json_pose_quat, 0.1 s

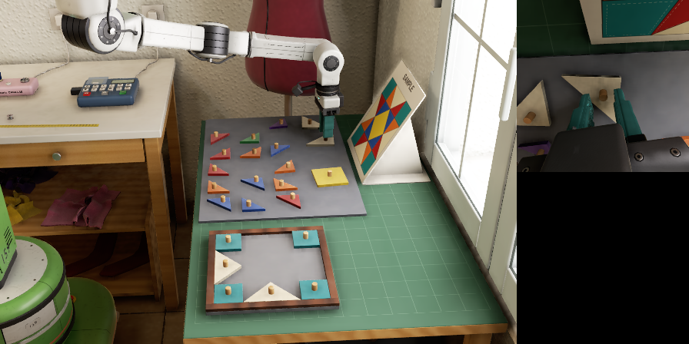R 913 231 784, 0 0 -100, 13 -99 0, 30. Base. Camera 653 -1467 1652, 3 86 -51, 100 -5 -3
{"arm": {"position": [0.913, 0.231, 0.784], "rotation": [0.000, 0.998, 0.066, -0.002], "gripper": 0.030}, "base": [0.000, 0.000, 0.000]}

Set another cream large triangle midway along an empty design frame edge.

{"arm": {"position": [0.913, 0.231, 0.769], "rotation": [-0.002, 0.998, 0.066, 0.001], "gripper": 0.000}}
